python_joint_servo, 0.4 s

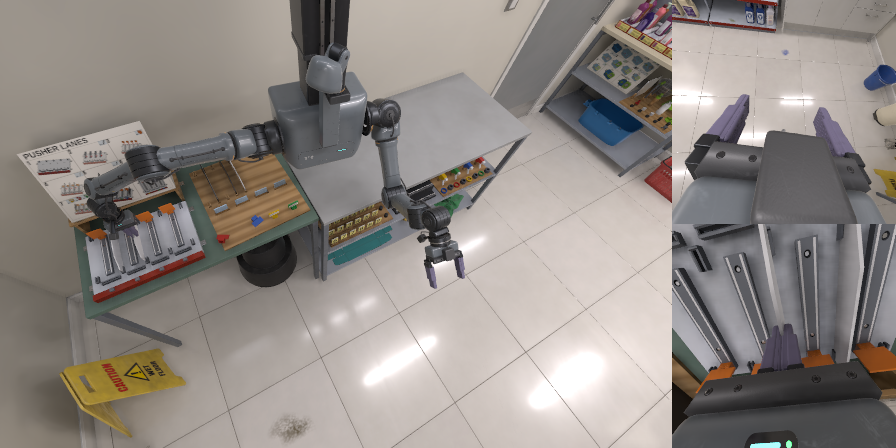R joints -41 112 -84 68 44 33 -68, 30 -825 941, 0 0 -100, 14 -99 0, 3. L joints 33 2 -9 105 21 -86 -11, 674 219 1147, 78 0 -62, 0 -100 0, 94. Torso joints 457. Base. Camera 851 -274 2075, -46 20 -87, 34 94 4
right.servo_j([-0.721, 1.954, -1.459, 1.194, 0.763, 0.573, -1.186])
right.gripper.move(0.003)
left.servo_j([0.578, 0.032, -0.165, 1.836, 0.365, -1.510, -0.199])
left.gripper.move(0.094)
torso.move(0.457)
base.move(0.000, 0.000, 0.000)

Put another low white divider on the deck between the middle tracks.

right.servo_j([-0.735, 1.940, -1.433, 1.192, 0.742, 0.566, -1.199])
right.gripper.move(0.000)
